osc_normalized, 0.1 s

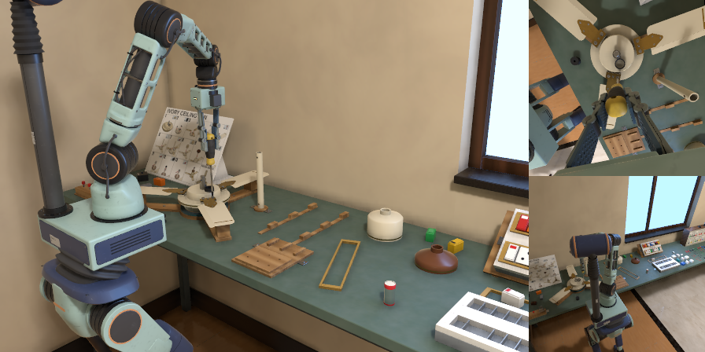R 431 81 262, -1 2 -100, 100 -9 -1, 31. Base. Camera -651 -1167 689, 69 65 -31, 67 -74 -3

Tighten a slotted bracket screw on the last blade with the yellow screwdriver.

[0.001, 0.006, -0.001, -0.001, 0.001, 0.342, 0.68, 0.000, 0.000, 0.000]
